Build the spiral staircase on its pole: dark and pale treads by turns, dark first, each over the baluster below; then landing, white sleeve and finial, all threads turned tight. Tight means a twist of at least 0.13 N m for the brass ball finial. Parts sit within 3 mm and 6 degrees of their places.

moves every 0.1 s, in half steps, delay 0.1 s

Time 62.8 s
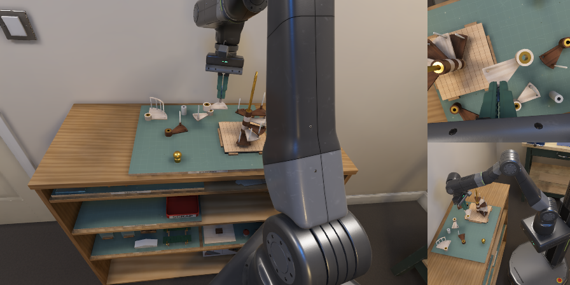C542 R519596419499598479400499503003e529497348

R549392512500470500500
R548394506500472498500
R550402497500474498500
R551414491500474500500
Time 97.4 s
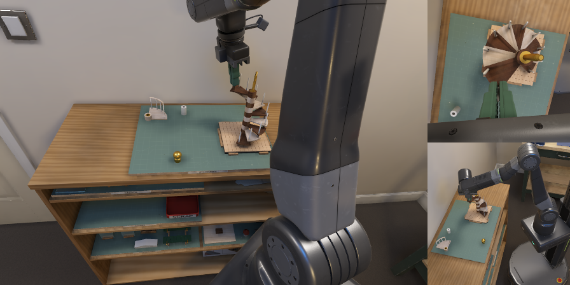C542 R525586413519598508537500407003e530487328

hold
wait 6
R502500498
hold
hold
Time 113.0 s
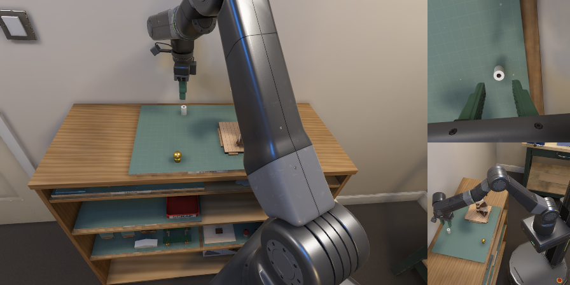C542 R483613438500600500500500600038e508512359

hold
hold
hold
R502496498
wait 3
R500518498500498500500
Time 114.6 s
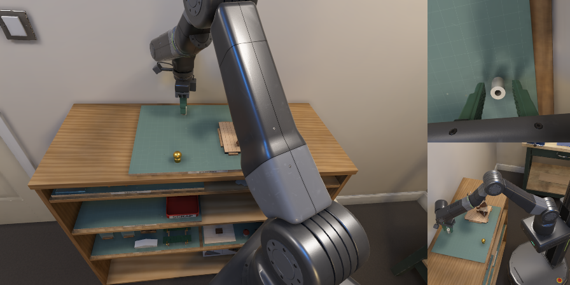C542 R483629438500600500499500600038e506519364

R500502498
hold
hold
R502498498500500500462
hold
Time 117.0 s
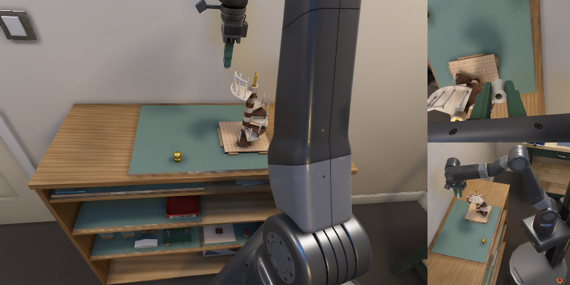C542 R523573426500600500499500600019e534490335

R581458429
R557478429
R532492440
R512500465
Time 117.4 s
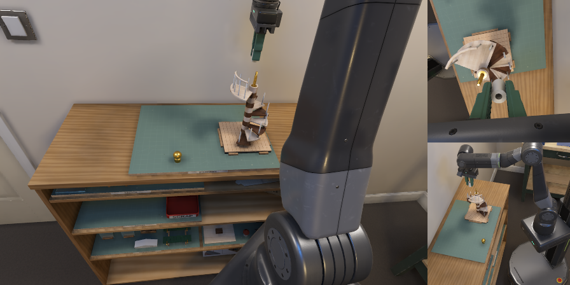C542 R538565414500600500499500600019e539485324

R504502487
hold
hold
hold
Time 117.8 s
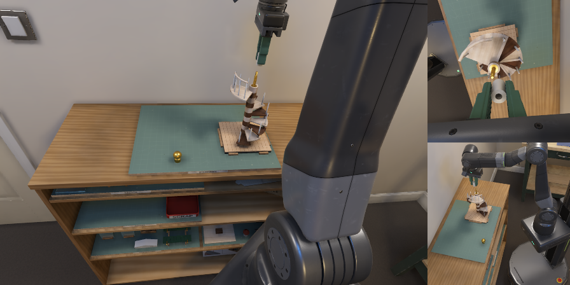C542 R539566409501600499499501600019e540484320

hold
hold
R498500498
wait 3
R497498492
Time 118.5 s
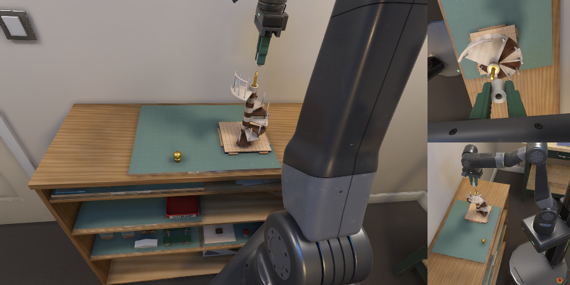C542 R539566410501600499499501600019e540484320

R496500487
R495502485502500500500
R496504489
R496506490
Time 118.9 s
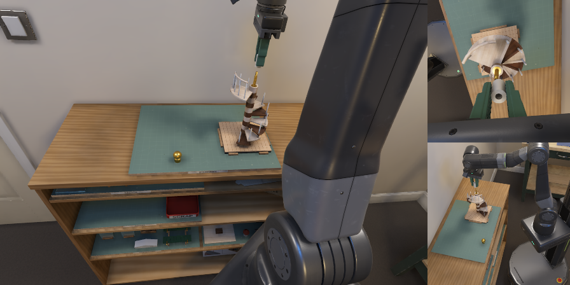C542 R538566407501600500499500600019e540483318

R497508492
R497510496
R500512498
R500514498
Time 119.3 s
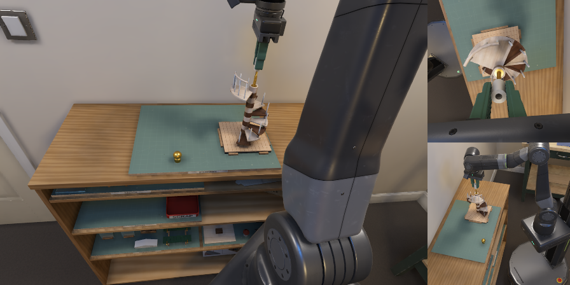C542 R538569407501600500499500600019e540483318

R499514496
R500516498
R500520498
R500526498
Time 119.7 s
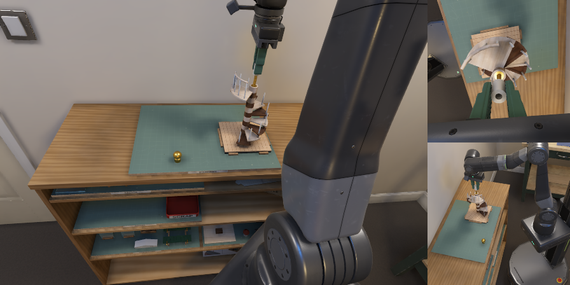C542 R538573407501600500499500600019e540484319

R500528498
R500526498
R500522498
R500516498
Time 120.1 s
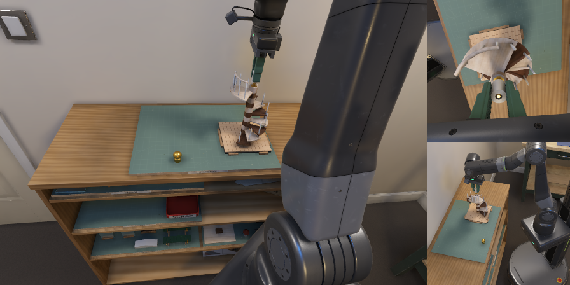C542 R538579407501600500499500600019e539484321

R500510498
R500506498
hold
hold
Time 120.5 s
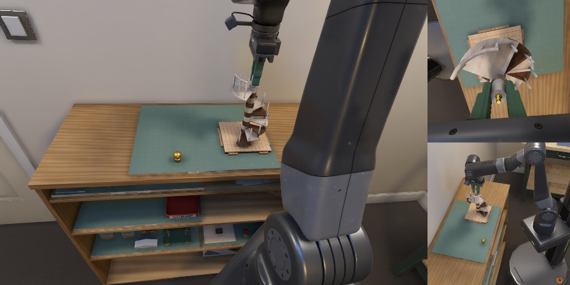C542 R538580407501600500499500600019e539484322

hold
R500498498500500500519
hold
hold
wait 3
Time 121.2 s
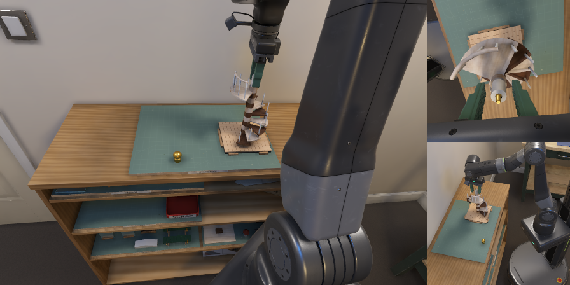C542 R538580407501600500499500600038e539484322

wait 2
R495466497500498500506
R491432497500496500500
R477416496500488500500
R460424495500480500500
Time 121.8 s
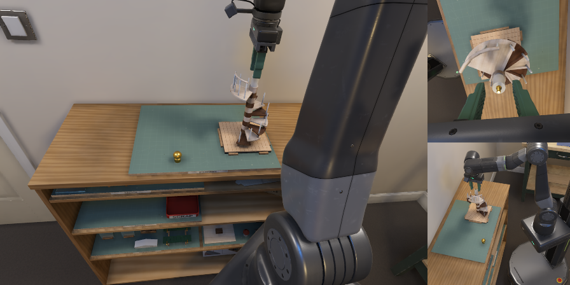C542 R536569407501600500495500600044e539483318

R439454488500470500500
R423488477500462500500
R412524461500460500500
R407548447500462502500
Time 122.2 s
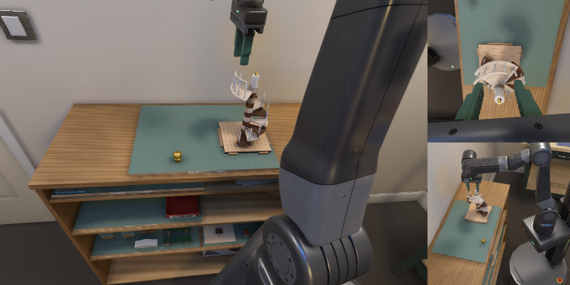C542 R522564404501600500473500596044e537483316

R412564438498468502500
R419570435498470502500
R424576436500472500500
R426580438500472500500
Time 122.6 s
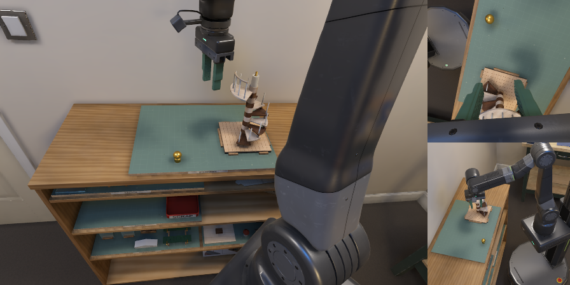C542 R504578391500600500451500587044e534482312

R429586441500470502500
R434590449500468502500
R444592457498466502500
R456590467498468502500
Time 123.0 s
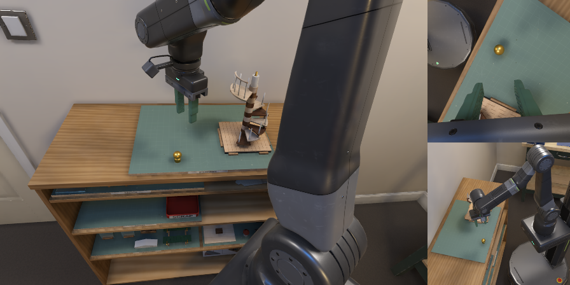C542 R489597379501600500432500573044e526484313

R472576481500472502500
R486558490500478500500
R495530497500488500500
R500510498
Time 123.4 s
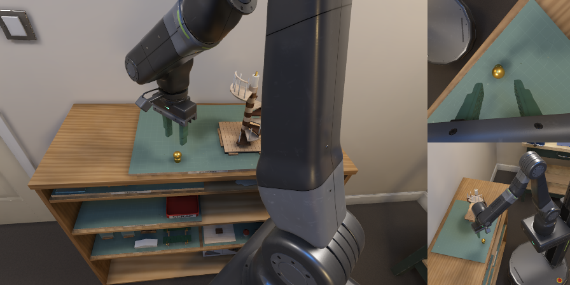C542 R483612376501600500419501559044e517488320

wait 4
R502498500
hold
R502498500
hold
hold
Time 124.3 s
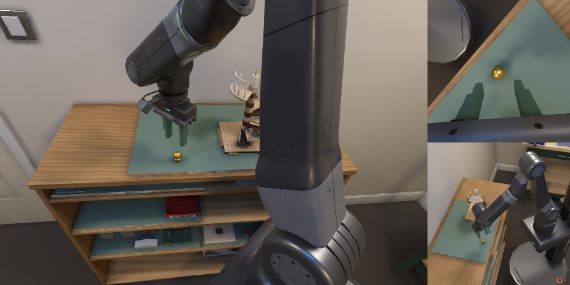C542 R483613376500600500419500559044e516488320

R504516499
R504534497500500502500
R502548498
R500550500
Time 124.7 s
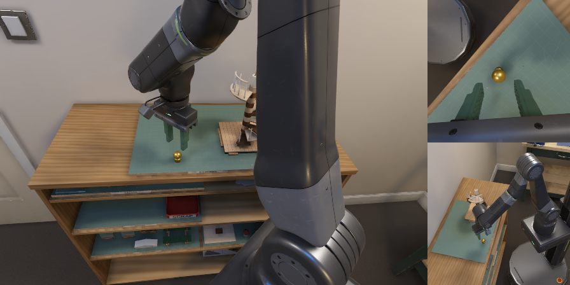C542 R484619376500600500419500559044e513490324

R502548500
R502542498
R502532498
R500522498
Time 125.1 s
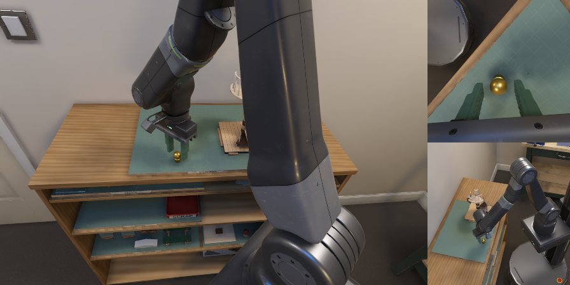C542 R484628376500600500419500559044e508494329

R500510500
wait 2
R502498498
R502498498500500500460
R502498498500500500460
R502498498500500500460
